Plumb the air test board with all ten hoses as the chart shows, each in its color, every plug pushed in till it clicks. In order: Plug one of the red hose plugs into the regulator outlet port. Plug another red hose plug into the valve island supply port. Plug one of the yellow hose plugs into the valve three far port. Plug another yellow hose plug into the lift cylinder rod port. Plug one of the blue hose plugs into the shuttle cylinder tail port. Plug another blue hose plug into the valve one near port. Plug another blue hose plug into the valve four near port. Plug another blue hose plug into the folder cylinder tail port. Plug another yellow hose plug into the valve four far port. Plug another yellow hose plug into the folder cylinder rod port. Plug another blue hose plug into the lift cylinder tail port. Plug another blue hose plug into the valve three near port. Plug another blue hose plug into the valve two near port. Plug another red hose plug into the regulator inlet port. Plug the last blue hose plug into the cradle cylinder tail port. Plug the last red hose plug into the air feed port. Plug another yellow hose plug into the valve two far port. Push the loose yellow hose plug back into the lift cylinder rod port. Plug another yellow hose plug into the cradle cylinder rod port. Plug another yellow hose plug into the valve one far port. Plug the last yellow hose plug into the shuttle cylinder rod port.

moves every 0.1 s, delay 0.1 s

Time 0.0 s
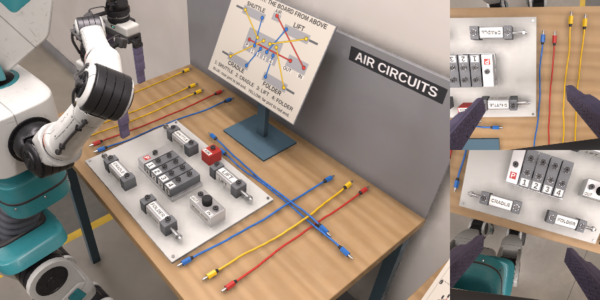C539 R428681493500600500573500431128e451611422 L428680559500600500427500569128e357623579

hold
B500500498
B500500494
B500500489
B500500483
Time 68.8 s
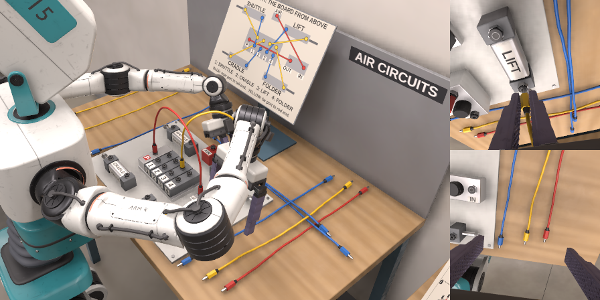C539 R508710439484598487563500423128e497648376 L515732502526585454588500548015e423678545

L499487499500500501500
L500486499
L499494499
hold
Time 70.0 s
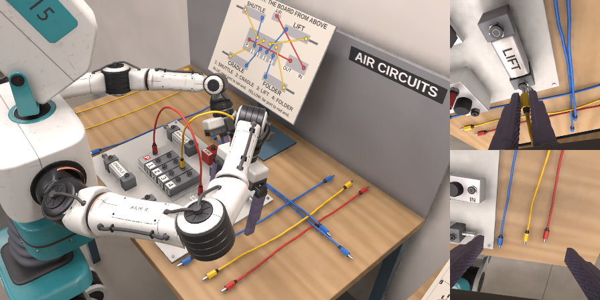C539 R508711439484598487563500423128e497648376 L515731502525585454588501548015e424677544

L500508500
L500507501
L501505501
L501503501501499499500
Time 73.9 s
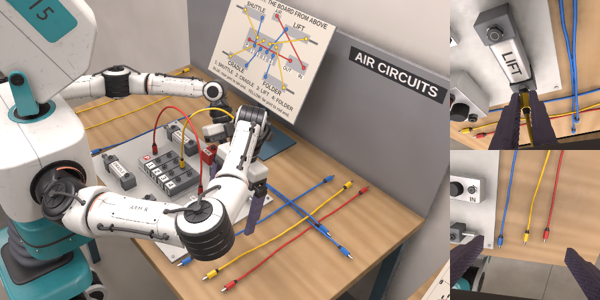C539 R508710439484598487563500423128e497648376 L515736500526584452587500549015e423680544

hold
hold
L501505501
L501509501
L501513501501500500500
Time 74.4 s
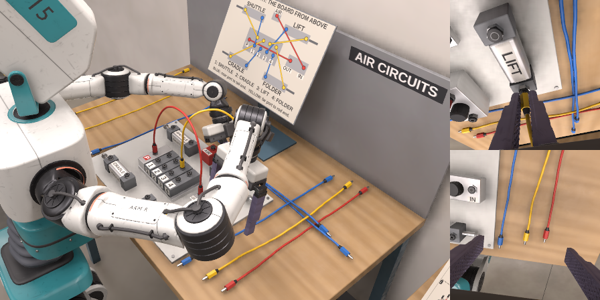C539 R508710439484598487563500423128e497648376 L515736500527583452587500549014e423680544

L501517500503500501500
L501517500
L501512501
L501508501501500501500
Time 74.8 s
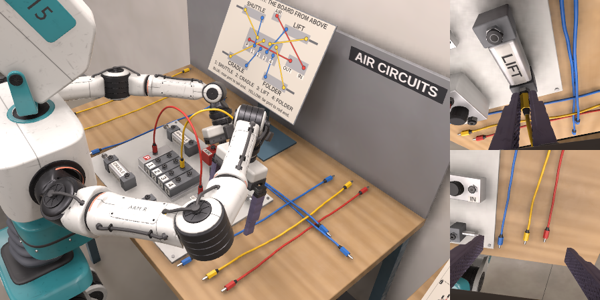C539 R507710439484598487563500423128e497648376 L515737500527584452588500548014e423681544

L501505501500500500500
L501501501499500500500
L501499501499499499500
L501498501
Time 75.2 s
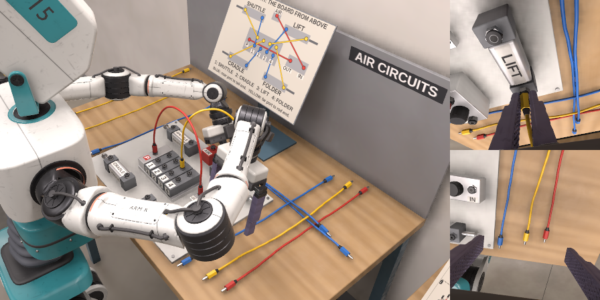C539 R508711439484598487563500423128e497648376 L515737500526583451588500548014e423681544

hold
hold
L501498501500500500510
L501498501500500500509
hold
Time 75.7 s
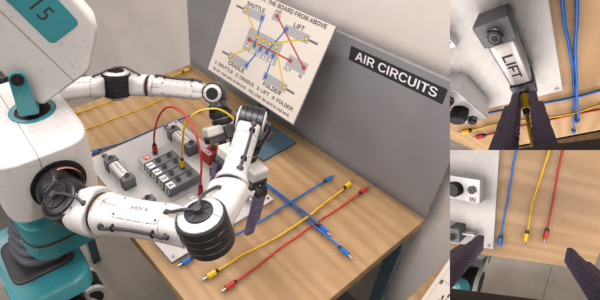C539 R508710439484598487563500423128e497648376 L515737500527583451587500549014e423681545

hold
L499498502
L496488507
L492476516500500500503e492485516
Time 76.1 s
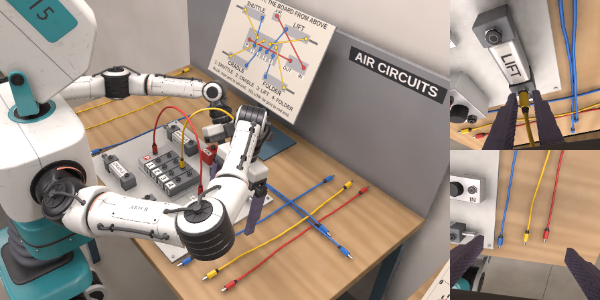C539 R508710439484598487563500423128e497648376 L515736501527583451587500549024e422681545

L487473529504501501500
L484475540509503503500
L483483548513504505500
L482491553516504506500
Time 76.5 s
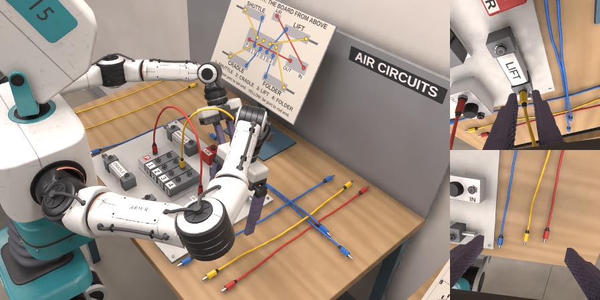C539 R508710439484598487563500423128e497648376 L510725513525587457588498547023e419673552

L480497553517505506500
L479499551518505505500e494482508
L478501547518505506500
L478503543518505506500
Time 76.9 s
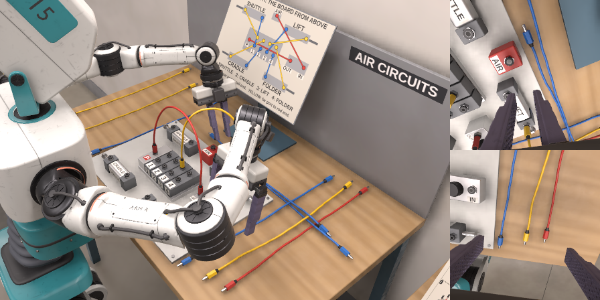C539 R508710439484598487563500423128e497648376 L502723536516596479591494540027e416665555

L479506540518505506500
L480507537518504506500
L482507533518504506500
L484508529518505506500e496494502
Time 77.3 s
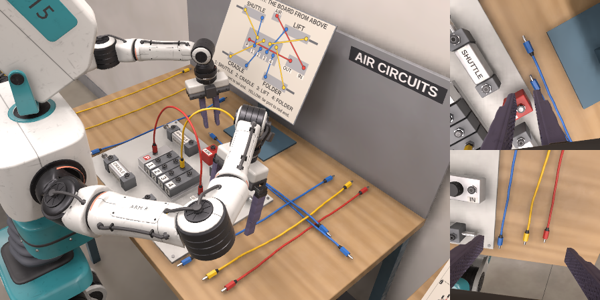C539 R508711439484598487563500423128e497648376 L492725554507600505595492531027e413662558

L487510526518505505500e500494500
L491510523518505505500
L495510519517505506500
L499510517517504506535
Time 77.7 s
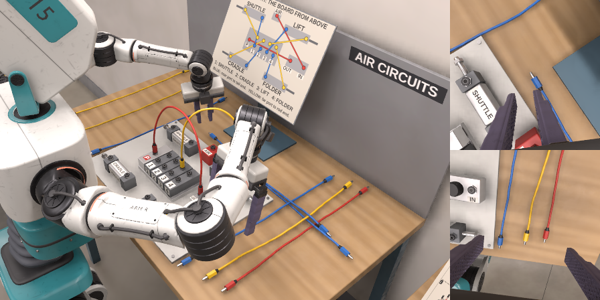C539 R508710439484598487563500423128e497648376 L487729566500595531597493522027e413660558

L505509514518504506500
L511508512518505505500
L516509509518505505500
L519511507517504505500
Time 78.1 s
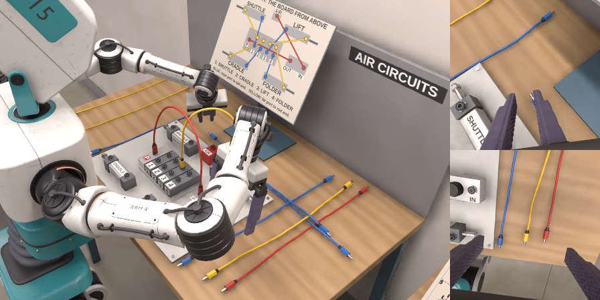C539 R508710439484598487563500423128e497648376 L489733572495583555599496514035e420663551

L515519503512503504500
L509525501507502502500
L504518501
L501507500
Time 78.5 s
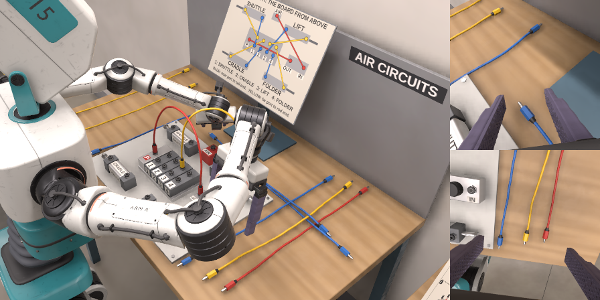C539 R508711439484598487563500423128e497648376 L495741574493571570600501509062e428672537

L500501500500501499500
hold
hold
L500508500500500500475
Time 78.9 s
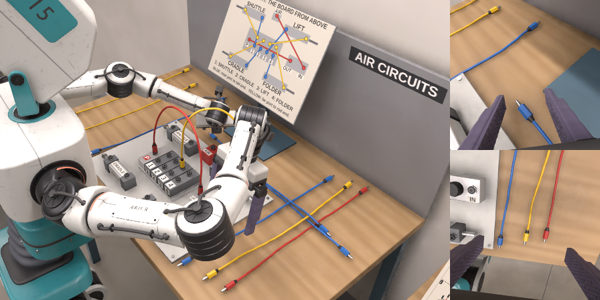C539 R508710439484598487563500423128e497648376 L495743574494571571600500508062e428673537

L500517500
L501519500
L501515500
L500513499
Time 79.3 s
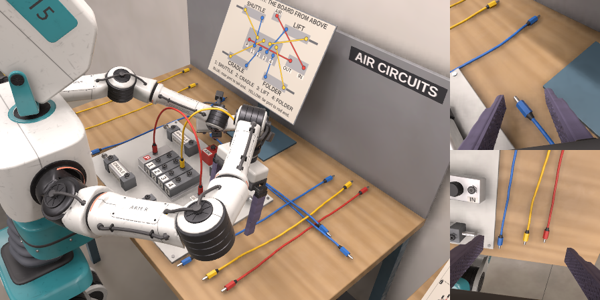C539 R508710439484598487563500423128e497648376 L495748575494571571600500508062e428677535

L500511500
L500507500499499500500
hold
L500501500500500500500
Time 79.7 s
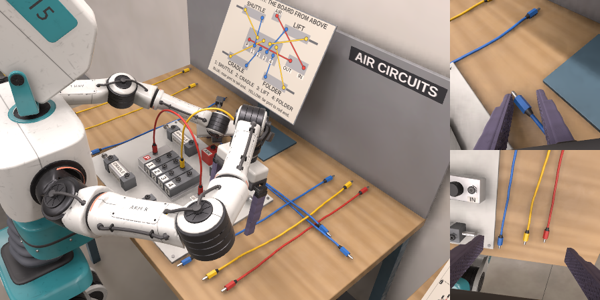C539 R508710439484598487563500423128e497648376 L495752575494571570600500509037e428680533

hold
L500501500500500500463
hold
hold
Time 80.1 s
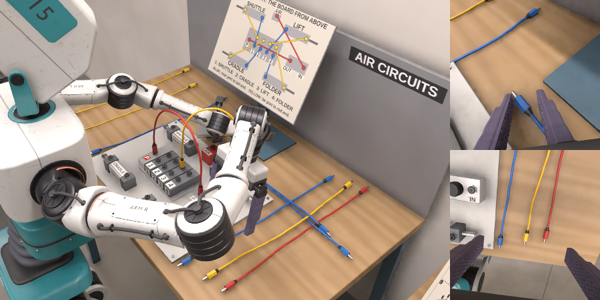C539 R508710439484598487563500423128e497648376 L495752575494571571600500509037e428680533

hold
hold
hold
hold
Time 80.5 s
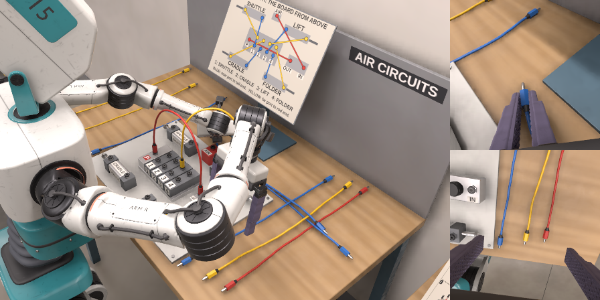C539 R508710439484598487563500423128e497648376 L495752574494571570600500509013e429680533

hold
hold
L497489499497500500500e497484512
L494477497493500500500
L489475495488499499500
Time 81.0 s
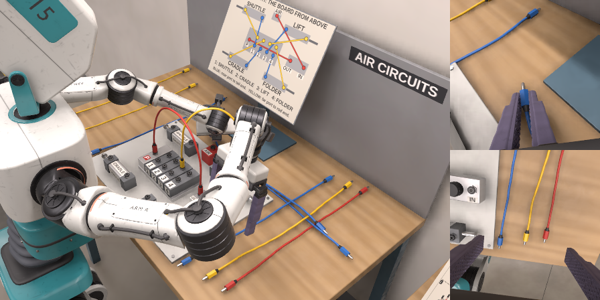C539 R508711439484598487563500423128e497648376 L495749574494573569600500508013e428678535

L485481492483499498500
L484485491481499498500
L484486490481499498500
L485486488481499498500
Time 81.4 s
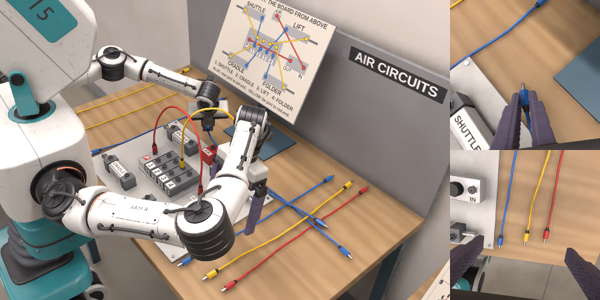C539 R508710439484598487563500423128e497648376 L488741570496587548600499510013e420667550

L486486487481499498500
L487486487481499498500
L488486487481499498500
L489487487481499498500
